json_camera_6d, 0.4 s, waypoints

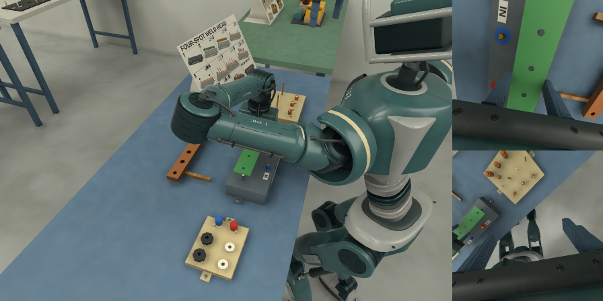R 321 -429 977, 1 74 68, 78 -43 46, 110. L 97 -35 966, 0 74 68, -94 -23 26, 51. Base. Camera 736, -1 -74 -68
{"right": {"position": [0.321, -0.429, 0.977], "rotation": [-0.631, -0.522, 0.574, 0.776, -0.429, 0.463], "gripper": 0.110}, "left": {"position": [0.097, -0.035, 0.966], "rotation": [-0.350, 0.634, -0.689, -0.937, -0.235, 0.260], "gripper": 0.051}, "base": [0.000, 0.000, 0.000]}

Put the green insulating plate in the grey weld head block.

{"right": {"position": [0.321, -0.429, 0.977], "rotation": [-0.631, -0.522, 0.574, 0.776, -0.429, 0.463], "gripper": 0.110}, "left": {"position": [0.096, -0.031, 0.969], "rotation": [-0.354, 0.636, -0.686, -0.935, -0.234, 0.266], "gripper": 0.042}, "base": [0.000, 0.000, 0.000]}
